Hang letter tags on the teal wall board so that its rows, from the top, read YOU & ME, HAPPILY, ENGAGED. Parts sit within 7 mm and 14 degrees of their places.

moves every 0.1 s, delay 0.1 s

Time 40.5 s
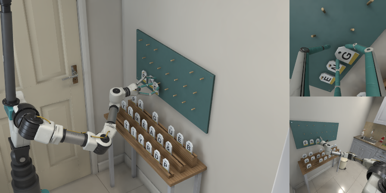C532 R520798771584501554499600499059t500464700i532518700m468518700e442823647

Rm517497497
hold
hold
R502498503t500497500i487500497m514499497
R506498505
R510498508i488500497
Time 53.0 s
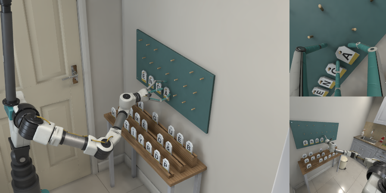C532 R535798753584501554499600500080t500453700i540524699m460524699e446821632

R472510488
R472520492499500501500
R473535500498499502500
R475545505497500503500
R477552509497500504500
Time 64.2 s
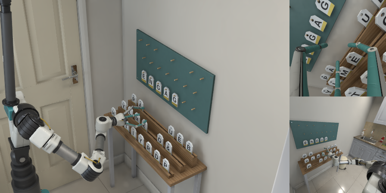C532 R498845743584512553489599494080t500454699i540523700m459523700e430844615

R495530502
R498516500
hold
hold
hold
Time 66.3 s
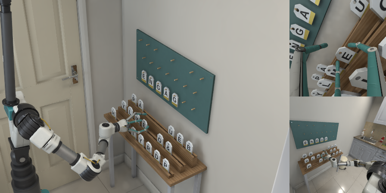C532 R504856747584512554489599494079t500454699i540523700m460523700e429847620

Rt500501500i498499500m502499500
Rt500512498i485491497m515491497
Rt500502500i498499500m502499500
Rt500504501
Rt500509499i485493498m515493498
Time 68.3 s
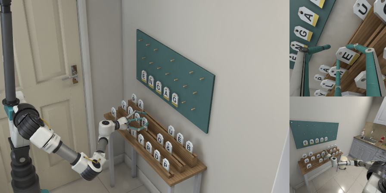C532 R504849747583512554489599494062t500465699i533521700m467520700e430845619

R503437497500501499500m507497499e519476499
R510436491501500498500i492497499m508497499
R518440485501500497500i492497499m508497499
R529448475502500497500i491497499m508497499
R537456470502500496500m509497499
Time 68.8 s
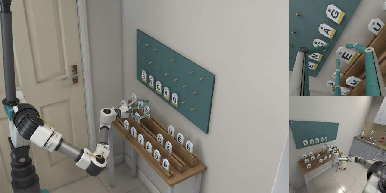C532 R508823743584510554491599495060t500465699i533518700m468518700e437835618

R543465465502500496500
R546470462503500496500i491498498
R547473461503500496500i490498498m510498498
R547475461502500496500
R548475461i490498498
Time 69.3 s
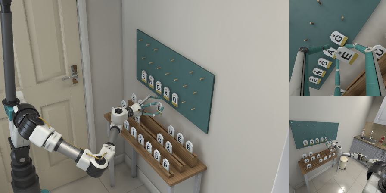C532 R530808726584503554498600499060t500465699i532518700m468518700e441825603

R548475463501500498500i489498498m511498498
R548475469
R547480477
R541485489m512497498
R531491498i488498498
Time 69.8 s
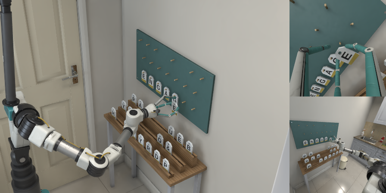C532 R552799713584501554499600500059t500465699i532518700m468518700e443817599

R516495503
R506496502m513498498
Ri487498498
R498498501
Rm514498498
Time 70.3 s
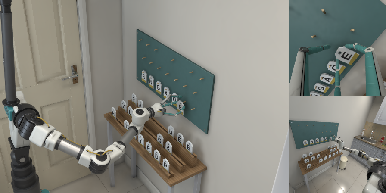C532 R557798714584501554499600500059t500465699i532518700m468518700e445816602

hold
Ri486498498
R500498502t500497500i490500498m511500498
R503499504
R507499507i490500498
R511499509i490500498m510500498
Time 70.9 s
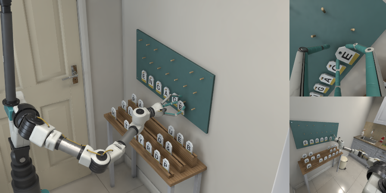C532 R557798715584501554499600500062t500462699i533519699m468519700e445816603

R512498509
R511499508m509499498
R507499505m509499498
Rm509499498
R500499501i491499499m508500499
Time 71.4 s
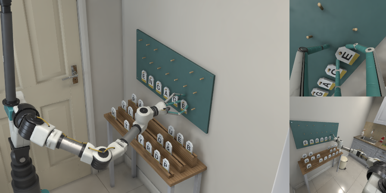C532 R562798718584501554499600500062t500462699i532519699m468519699e446816609

hold
Ri492500499
hold
Rt500494500i497503499m503503499
Rt500491501i501505500m499505500
Rt500493500i503506500m497505500
Rt500497500i504504500m496504500
Ri505502500m496502500
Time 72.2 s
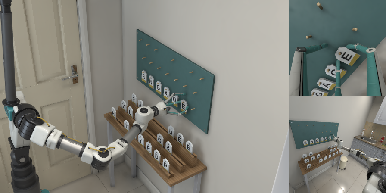C532 R563798718584501554499600499073t500454700i534523699m466523699e446816609

Ri505499500m495500500
Ri504499501
hold
hold
R491498496i500499500m499499501
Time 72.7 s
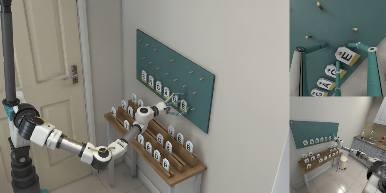C532 R563798718584501554499600500081t500453699i541524700m460524699e446816609

R483498491
R474500484
R467504478
R463514473
R461525468
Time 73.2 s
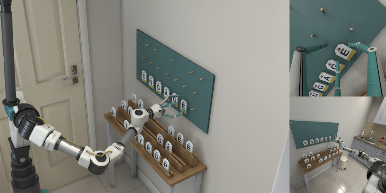C532 R554800712584501554499600499081t500453699i541523700m459523700e444816601

R462535466499500501500
R463540465498500502500
R465542465498500503500
R465543466498500504500
R466544466498500504500
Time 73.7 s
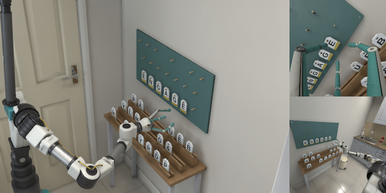C532 R536819695584505554496600497081t500453699i541523700m459523700e431821578

R466543466497500504500
R466544466497500503500
R467545467498500503500
R469548469
R473551472499500502500
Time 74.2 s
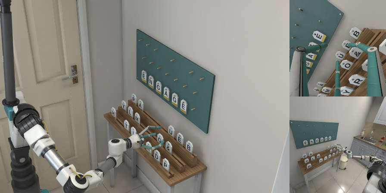C532 R522839680584511553491599494081t500453699i541523700m459523700e419820563

R479552480
R486549487
R493540495
R497528498
R498515500
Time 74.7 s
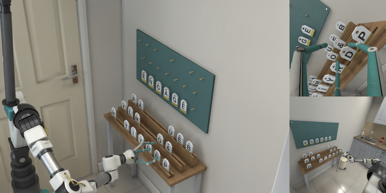C532 R517859674584512553490599494081t500453699i541523700m459523700e412825560

hold
R499499501
hold
hold
hold
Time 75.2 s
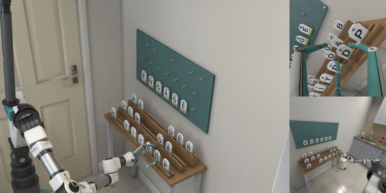C532 R517861674584512553489599493081t500453699i541523700m459523700e412828561

hold
R506500505
R513502510
R516504512
R513503510
R507501506
hold
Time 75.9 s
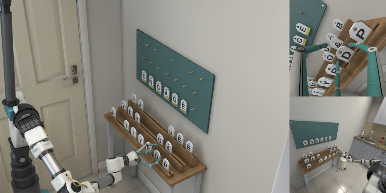C532 R522863677584512553489599494081t500453699i541523700m459523700e413832566

hold
hold
Rt500503500i497499500m503499500
Rt500508500i493496500m508496500
Rt500501500i498499500m502499500
Rt500512498i485491497m515491497
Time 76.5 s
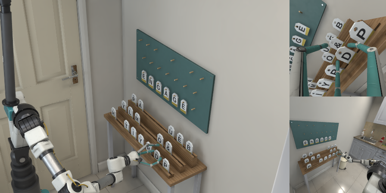C532 R523863677584512553489599493070t500459699i537521700m464521700e414833567

Rt500502500i498499500m502499500
Rt500504500
Rt500509499i485493497m516493497
Rt500525494i467481490m533481490
Rt500529491i458477484m542477484
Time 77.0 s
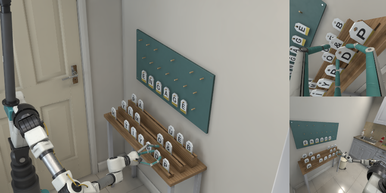C532 R523863677584513553489599493054t500470698i532515699m468515699e414833567

Rt500489503i498506501m501506501
Rt500479506i500508502m499508502
Rt500478506i500509502m499509502
Rt500495501i497506501m503507500
Rt500502499i496504500
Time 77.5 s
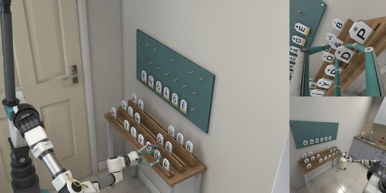C532 R523863677584513553489599493063t500461701i533518700m466517700e414832567

Rm504503499
Ri496501499m505501499
R499497500i495500499m505500499
R499492500
R499485500i494499499m506499499
R499472501m506498499
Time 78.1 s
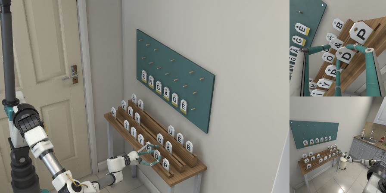C532 R523863677584513553489599493062t500465699i532521700m467521700e414832566

R499460501500500499500i494497498m507497499
R499447501m507496499
R499440501i493497498
R501436502501500498500m508496498
R504435503i493498499m509497498
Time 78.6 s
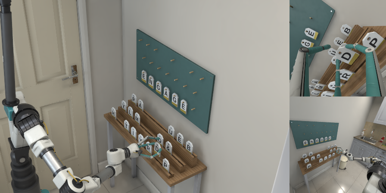C532 R523846677584512553490599493061t500465699i532519699m467519700e417822562

R513438506502500497500i492498499
R522442509502500496500i492498499m509498499
R533448512503500496500
R540454515503500496500i491497499m510498499
R546460516503500496500
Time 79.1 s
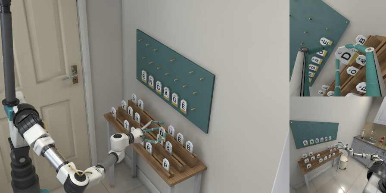C532 R530820680584507554494600496060t500465699i532518699m468518699e423814564

R548464518502500496500i490498499m510498499
R550467519501500497500
R551469520501500498500i489498499m511498498
R549473520
R545478520i488498499
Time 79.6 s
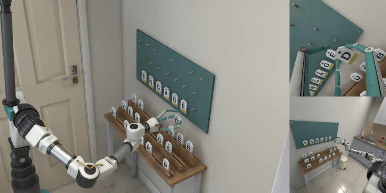C532 R552804688584501554499600499059t500465699i533517700m468518700e435815579

R536484517
R526489514m511498498
R514494509i487498498m512498498
hold
Ri486498498
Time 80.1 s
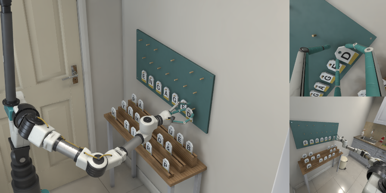C532 R568798695584501554499600500059t500465699i533517700m468517700e443812594

R498499500
Rm513498498
Ri485498497
hold
hold
R502498503t500497500i488500497m510500498
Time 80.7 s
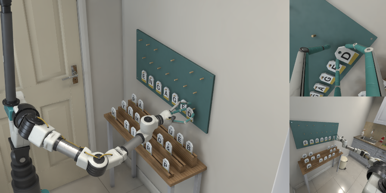C532 R568798695584501554499600500059t500465699i532517700m468518700e443812594

R506499505i489501497m510501498
R510499508
R512499509t500499500i490500498
R511498508
R508499507i491499498m510499498
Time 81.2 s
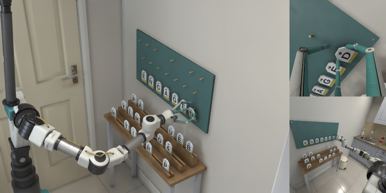C532 R572798697584501554499600500063t500462699i532520699m467519699e444813598

R504499505i491499499
R501499503m509500499
hold
Rm508500499
Ri491500499m508500499
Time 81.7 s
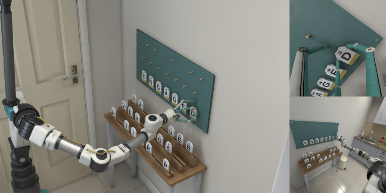C532 R574798699584501554499600500063t500462699i533519699m468519699e446813601

Rt500497500i493501499m505502499
Rt500492500i499504500m499505500
Ri501505500m498506500
Ri502505500m497505500
Ri503503500m496503500
Rt500499500i505501500m495500500
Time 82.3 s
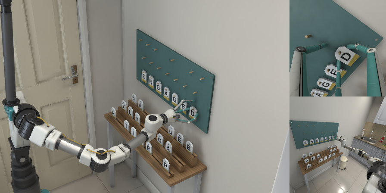C532 R575799699584501554499600499074t500454699i534524699m465525699e446813602

Ri505499500m495499500
Ri504499500
hold
hold
hold
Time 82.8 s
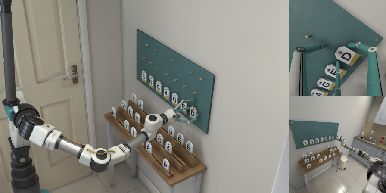C532 R575799699584501554499600500080t500453699i540524699m460524699e446813601

R491498496
R484498491
R475498486
R468499487
R461504497
R454509510
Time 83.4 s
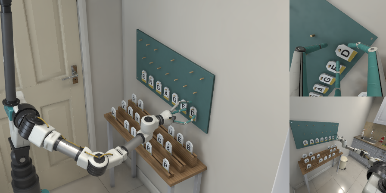C532 R568798695584501554499600500081t500453699i540524699m460524699e443813593

R450513524
R448515534
R448517539
R449518541
R449518541
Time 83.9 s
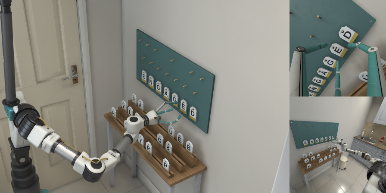C532 R545806706584501554499600500081t500453699i540524699m460524699e439820591

R449518541499500501500
R449518541
R449517541499500501500
R449518542499499502500
R449518541
